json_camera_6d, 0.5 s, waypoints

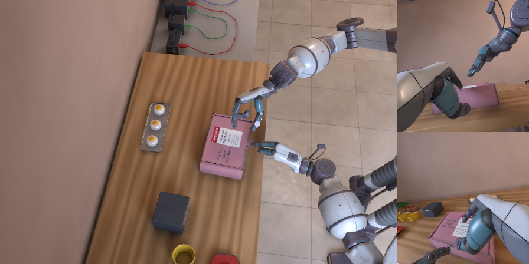R 178 -25 1758, -17 97 16, -98 -18 3, 31, tips 20 21 152, 23 92 156, 9 54 92. L 248 64 1786, -69 -11 72, 64 36 67, 28, tips 21 -28 153, 21 -99 155, 9 -54 92. Base. Camera 1582, -1 -55 -83
{"right": {"position": [0.178, -0.025, 1.758], "rotation": [-0.060, 0.152, -0.987, -0.984, -0.178, 0.032], "gripper": 0.031, "thumb": [0.020, 0.021, 0.152], "index": [0.023, 0.092, 0.156], "middle": [0.009, 0.054, 0.092]}, "left": {"position": [0.248, 0.064, 1.786], "rotation": [0.334, -0.926, 0.174, 0.645, 0.359, 0.675], "gripper": 0.028, "thumb": [0.021, -0.028, 0.153], "index": [0.021, -0.099, 0.155], "middle": [0.009, -0.054, 0.092]}, "base": [0.000, 0.000, 0.000]}

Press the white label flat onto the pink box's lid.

{"right": {"position": [0.177, -0.128, 1.766], "rotation": [-0.380, 0.095, -0.920, -0.831, -0.472, 0.294], "gripper": 0.025, "thumb": [0.021, 0.027, 0.153], "index": [0.022, 0.090, 0.154], "middle": [0.009, 0.054, 0.092]}, "left": {"position": [0.257, 0.095, 1.706], "rotation": [0.335, -0.926, 0.174, 0.644, 0.359, 0.675], "gripper": 0.023, "thumb": [0.021, -0.027, 0.153], "index": [0.022, -0.088, 0.155], "middle": [0.009, -0.054, 0.092]}, "base": [0.000, 0.001, 0.000]}
